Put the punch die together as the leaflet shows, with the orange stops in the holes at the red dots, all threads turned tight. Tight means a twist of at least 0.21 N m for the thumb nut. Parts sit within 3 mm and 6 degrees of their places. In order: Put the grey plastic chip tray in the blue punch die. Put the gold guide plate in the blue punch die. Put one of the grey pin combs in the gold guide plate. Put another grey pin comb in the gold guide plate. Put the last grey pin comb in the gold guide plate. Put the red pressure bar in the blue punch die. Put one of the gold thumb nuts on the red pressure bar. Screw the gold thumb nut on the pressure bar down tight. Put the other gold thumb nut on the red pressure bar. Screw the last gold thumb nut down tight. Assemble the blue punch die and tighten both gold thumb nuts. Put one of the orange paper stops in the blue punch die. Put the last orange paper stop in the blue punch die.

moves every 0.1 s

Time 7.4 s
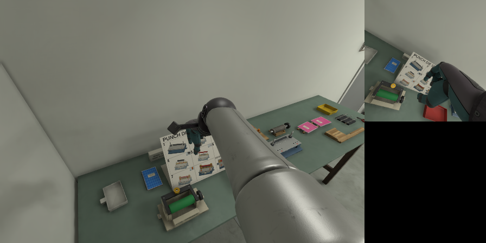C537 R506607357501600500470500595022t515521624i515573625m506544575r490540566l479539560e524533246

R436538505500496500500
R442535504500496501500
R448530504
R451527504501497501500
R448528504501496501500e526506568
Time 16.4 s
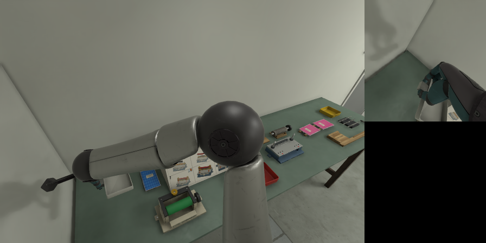C537 R425635341500600500448500586009t517529624i516562626m506545563r490543556l478542551e519541301

Rt500527490i504472487 B518459518
B521454521
B523449524
B525444526
B527440527
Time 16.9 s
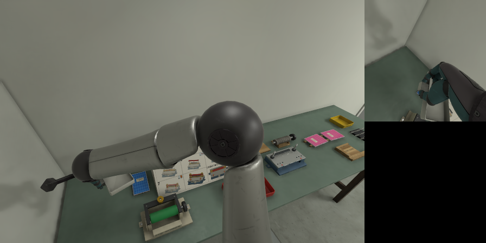C537 R425635341500600500448500586009t513529624i518562626m506545563r490543556l478542551e518541301

Rt506527490 B528438528
B528437529
B528437529
B529437529
B528439528
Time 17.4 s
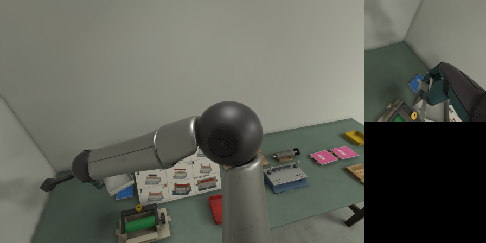C537 R425635341500600500448500586009t514529624i518562626m506545563r490543556l478542551e518541301

B526441527
B524445525
B523449523
Rt507527490 B521454521
B518460518
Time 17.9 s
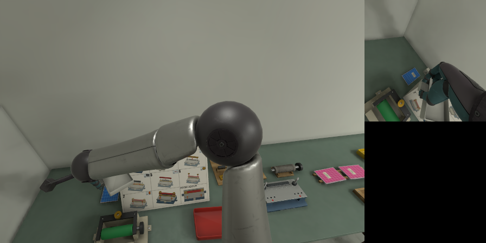C537 R424635341500600500448500585009t515529624i518561626m506545563r490543556l478542551e517541301

B514467515
B511474512
B508482509
B504490505
hold
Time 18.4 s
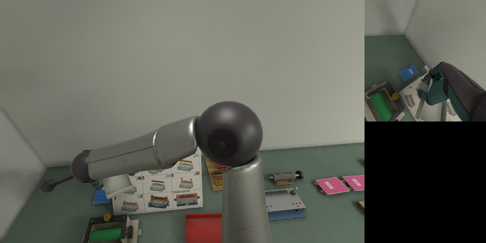C537 R424635340500600500448500585009t518529624i518561626m506545563r490543556l478542551e517541300

hold
hold
hold
hold
hold
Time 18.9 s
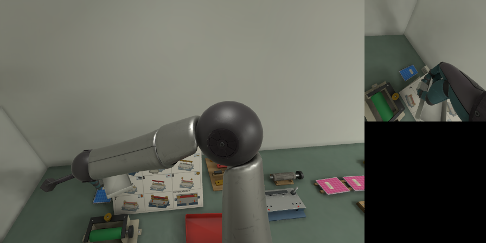C537 R425635341500600500448500586009t518529624i518561626m506545563r490543556l478542551e518541301

hold
R512501499500498500500
R523503498500495500500
R538505498500493500500
R547507497500490500500
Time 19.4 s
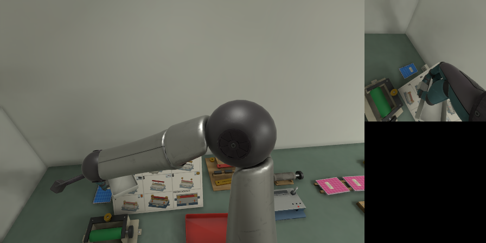C537 R431637340500600500444500583009t518529624i518561626m506545563r490543556l478542551e523539298

R558509498500488500500
R565511497500487500500
R565510497500487500500
R560509497500488500500e534494478
R555509498500489500500e534497485
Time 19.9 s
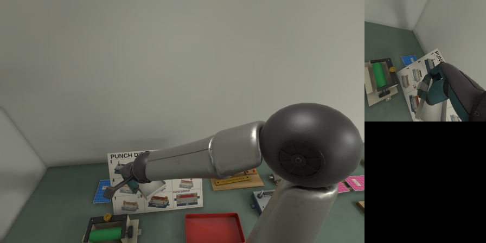C537 R457641339500600500430500571009t518529624i518561626m506545563r490543556l478542551e538534287

R552509498500490500500e538501492
R551509498500490500500t502528490i503473488e545506497
R552508498500489500500e552511500
R557509498500488500500e565518502
R563509497500488500500e579528501
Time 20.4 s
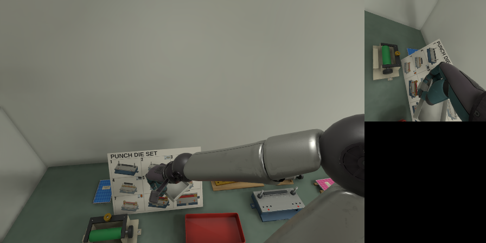C537 R480645338500600500419500559009t518529624i515561625m506545563r490543556l478542551e559537285

R569511497500487500500e590541495
R574511496501486500500e595553485
R577512495501485499500e591563474
R578513494501485499500t501528489e581567464
R578514494500485499500
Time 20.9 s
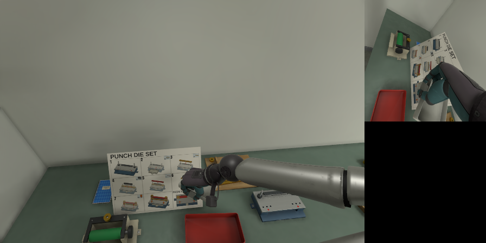C537 R511651337499600500408499540009t518529624i515561625m506545563r490543556l478542551e598560277

R578514494500485499500
R578514493499485499500
R577514492499486499500
R577515491499486499500t500528489
R577515491499486499500
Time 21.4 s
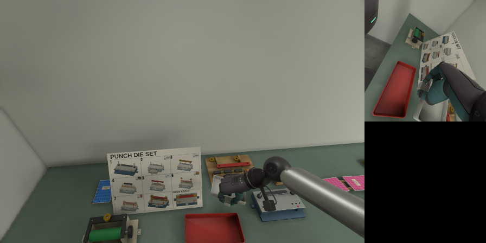C537 R541656334499600501402499521009t518529624i515561625m506545563r490543556l478542551e615586257

R577515490499487499500e508530473
R577514489499488498500e505525477
R577514486499488498500
R576514484499489498500
R575514480499491499500
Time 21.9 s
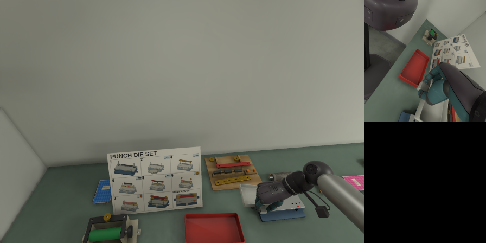C537 R579663329499600501400499500009t517529624i515562625m506545563r490543556l478542551e617597246

R574514476499493499500e500513485
R572516473499495499500e499512484
R571520472499496499500e500513489
R564529474499496498500e501516494
R553541478t500527490e503522499
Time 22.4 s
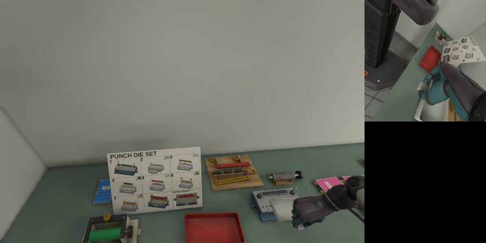C537 R610671318499600501400499491009t517529624i515562625m506545563r490543556l478542551e617604240

R536550485498498498500e504527503
R519551492e504526506
R506544498499499499500
R501532500
R499519500
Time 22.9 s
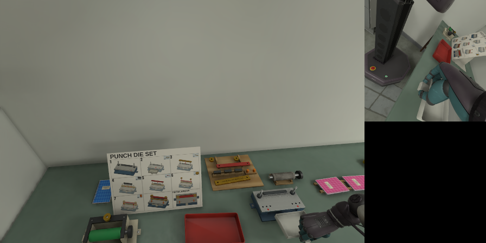C537 R619691314499600500401499489009t515529624i515562625m506545563r490543556l478542551e619615241

hold
hold
hold
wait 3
R498500501
hold
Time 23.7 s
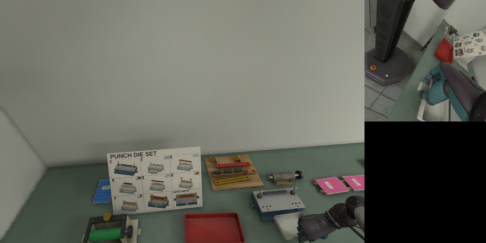C537 R619693314500600500401500489009t515529624i515562625m506545563r490543556l478542551e619616242

hold
hold
R497506502500503500500
R496513503500505500500
R496516504500505500500
R497514504500504500500
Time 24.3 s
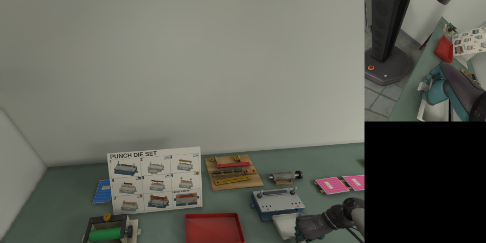C537 R618697315499600500400499494009t515529624i515562625m506545563r490543556l478542551e619618242

R498510506
R498507508
R498504512
R497502515
R497500516e502505512
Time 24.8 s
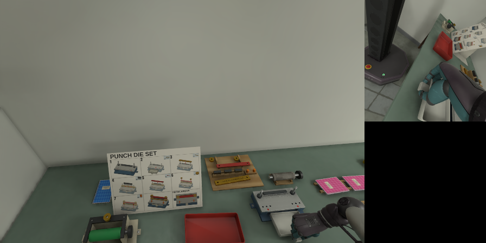C537 R618700319499600500400499496009t514529624i515562625m506545563r490543556l478542551e620620246

R497500518
R497499523t503528490
R496499529
R496499533
R496500532e502507530
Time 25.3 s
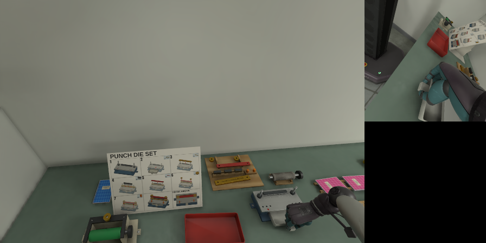C537 R616700330499600500400499496009t514529624i515561625m506545563r490543556l478542551e621621255

R497500526
R497500519
R498499513
R498499510
R498499508t504528489
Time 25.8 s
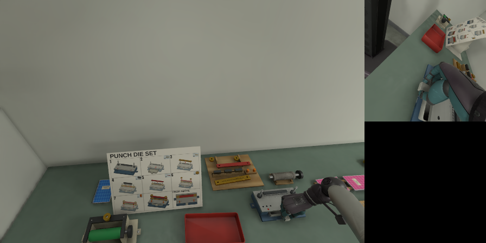C537 R616700338499600500400499496009t514529624i515561625m506545563r490543556l478542551e621622263

R498499508
R499499507
R499499507
hold
hold
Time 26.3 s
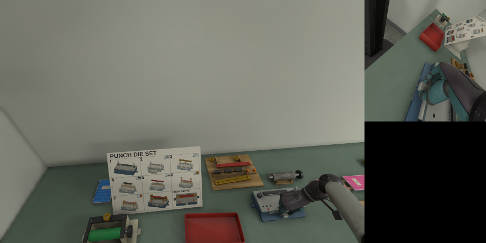C537 R615700342500600500400500495009t514529624i515562625m506545563r490543556l478542551e621623266

hold
Rt502515496i502486495
R499498500t501500500i500499500
Rt500498500i500502500
Rt500496500i500504500
Rt500491500i500511500m500500502r500499502l500499501
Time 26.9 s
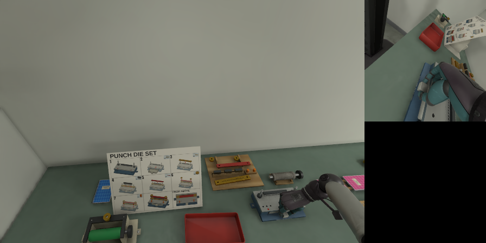C537 R615699342500600500400500496014t514526624i515565626m506545563r490543556l478542551e621622266

R499498499t500491500i499511500m500500504r500497503l501497503
R499491499t501495500i500507500m500500506r500499505l500499504
R499483499t501500500m500500506r500499504l501498504
R499476499i500499500m500500506l501499506
R499472499t500501500m500499505r500500502e501486496
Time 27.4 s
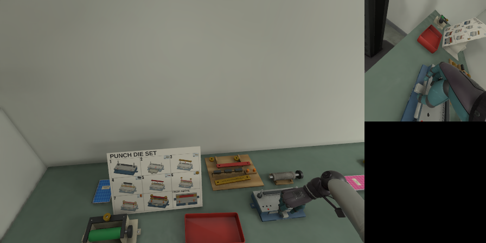C537 R615694342500600500400500496024t515520624i515574626m506544572r490541562l479539557e621619265

R499463499r500500502e500483495
R499455500r500500502e500481496
R499452499r500500502
R499454499r500500502
R499463499
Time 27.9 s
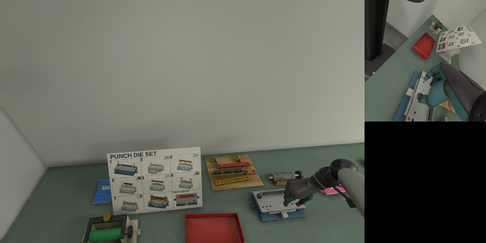C537 R615675342500600500400500496023t515520624i515573626m506543574r490541565l479539559e621611263

R499474500r500500502
R499486500r500499501
hold
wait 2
R499499499
Rt500497501i500505501
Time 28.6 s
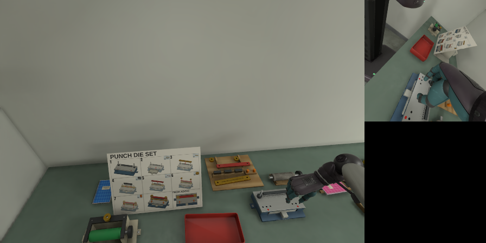C537 R615671342500600500400500496023t515520624i515574626m506543574r490540566l479539559e621607263

Rt500487501i500515501
Rt500476501i500524500
Rt500472498i500526497
Rt500479497
hold
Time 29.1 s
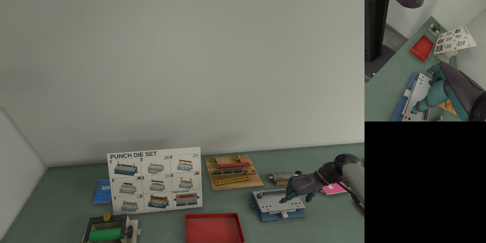C537 R615671342500600500400500496069t515490624i515604624m506544574r490540566l479539559e620607263

Rt500496499
hold
Rt500502501i500499501
R496500503500503500500t500502501
R491499509500507500500
R483499519500513500500
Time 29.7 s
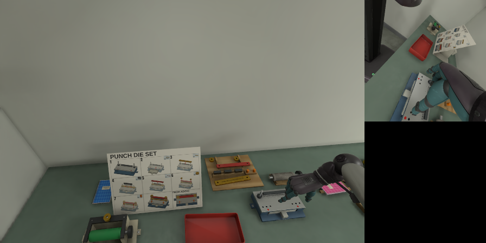C537 R614671343500600500400500499068t515489623i515602625m506544574r490540566l479539559e620607263

R476499528500518500500e500502505
R468500537500525500500
R462500545500531500500
R457499550501535500500
R454499553501536500500e497487516
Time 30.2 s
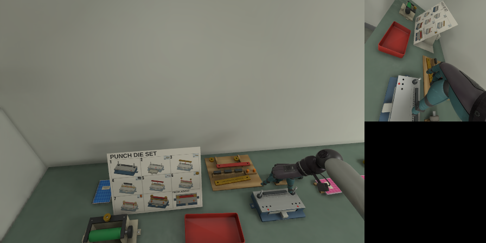C537 R601671360500600499407500537068t515490624i515602625m506544574r490540566l479539559e620605267

R453499554501537500500e494479523
R453499555501537500500e490471531
R453499555501538500500e484461538
R453499555501538500500e475452548
R453505554501537499500e461444560
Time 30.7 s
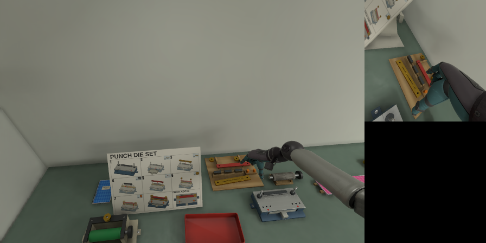C537 R581671384500600498442501581068t515490624i515602625m506544574r490540566l479539559e615592282

R454512553501536499500
R461524544502530499500
R472537532502523500500
R485544518502514500500
R494543508
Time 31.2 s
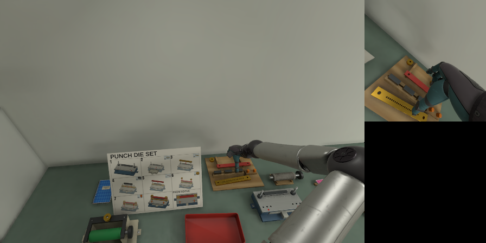C537 R566683402499600499480501598068t515490624i515602625m506544574r490540566l479539559e592574310

R498535502
R500525499
R500514499
R500507499
hold
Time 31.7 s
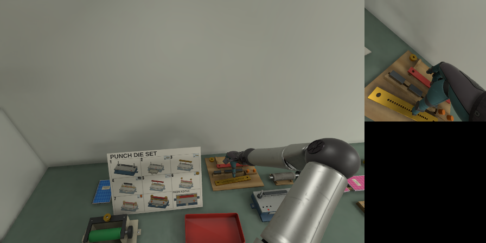C537 R566694403500600500482500598068t515490624i515602625m506544574r490540566l479539559e587577318

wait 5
R500499498
hold
hold
hold
R499499500501500500500
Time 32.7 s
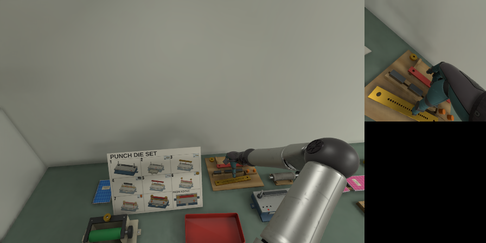C537 R566694402500600500482500598068t515490624i515602625m506544574r490540566l479539559e587577318

R499497502504500501500
R498495504508500501500
R497493506512500502500
R497492507515500502500
R497496506513500503500
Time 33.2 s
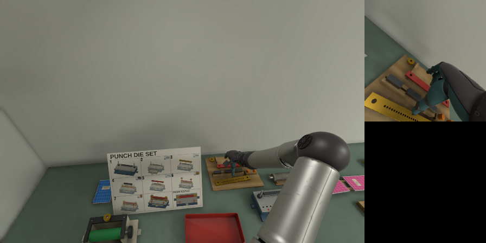C537 R565693405498599512482487598068t515490624i515602625m506544574r490540566l479539559e581574321

R499502505510500502500e486502512
R500509502506500501500
R500514501
R500514499
R500511499
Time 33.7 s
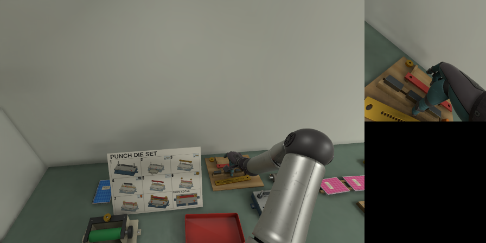C537 R565696407496598522482478596068t515489624i515602625m506544574r490540566l479539559e577576325

R500507499
R499505499
R499504499
R500504498
R501505497
R501505495
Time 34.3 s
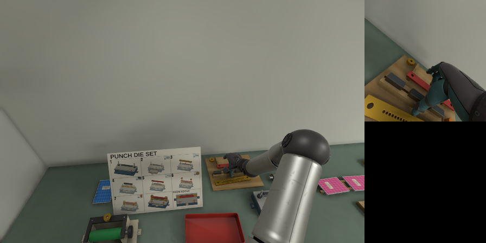C537 R565698407496598521482478596069t515489623i515602625m506544574r490540566l479539559e577578326

R501505492
R502505489t501501500
R502505487
R503505485
R503505484
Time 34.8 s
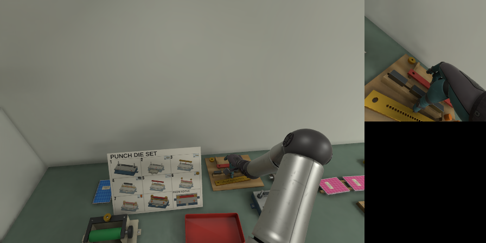C537 R565698404496598521482478596062t514495625i515602625m506544574r490540566l479539559e577576325

R503505484t502493498
R503505485
R503505485t502492497
R503506484t502488496
R502506485t501484495
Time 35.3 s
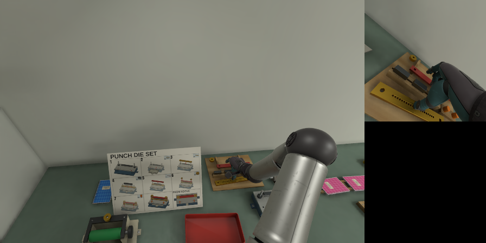C537 R566698399496598521482478596056t515502625i515602625m506544574r490540566l479539559e578574324

R502506488t503480495
Rt503477494
Rt503476494
Rt503475493
Rt501487495
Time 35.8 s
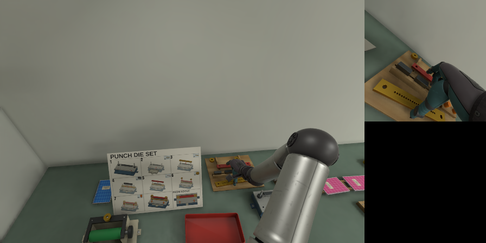C537 R567699397496598521482479596077t518480620i515602625m506544574r490540566l479539559e578575324

Rt497504502
Rt496511505
R499497499t497522506i500489501
R499493501
R499486503t500502501i500489499
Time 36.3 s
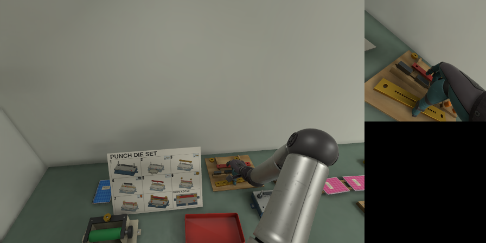C537 R566699396496598522482478596063t515490623i515593626m506544574r490540566l479539559e578574323

R499479505500500500500i500492491
R501479495497500499500i500490485
R503484480492500498500i501490484
R506491466488500498500i501490489
R508495458486500498500t500504501i500501502
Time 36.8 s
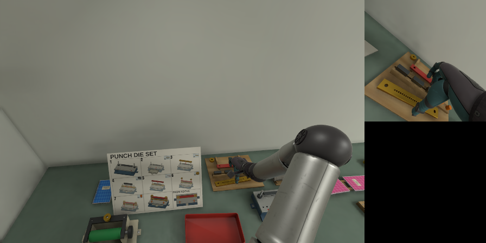C537 R568692392498599514482486597057t515488623i516577609m506544574r490540566l479539559e578567317

R507497460487500498500t500514504i500497503m500500498r500501498l500500499
R506498469490500498500t500509501i500499498m500500501r499500500l500500501
R503499481494500498500t501511499i501499495m500500501r500500501
R501499491497500499500t500506498i500501496r500500501l500500501
Rt500506495i501497499
